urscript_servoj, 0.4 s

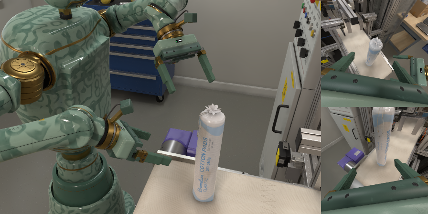R joints 78 93 -70 135 -105 39 -11, 449 -274 1090, 65 52 -56, 68 -73 11, 110. L joints 120 5 -88 92 -124 69 36, 510 -155 1220, 55 -53 -64, -68 -73 3, 110. Torso joints 323. Camera 628 -798 1579, -25 79 -55, 96 29 -1
servoj([1.3610, 1.6221, -1.2225, 2.3586, -1.8256, 0.6787, -0.1909]) # right
rq_move(0) # right
servoj([2.0996, 0.0915, -1.5295, 1.5972, -2.1660, 1.2095, 0.6265]) # left
rq_move(1) # left
set_torso([0.323])

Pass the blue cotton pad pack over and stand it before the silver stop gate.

halt
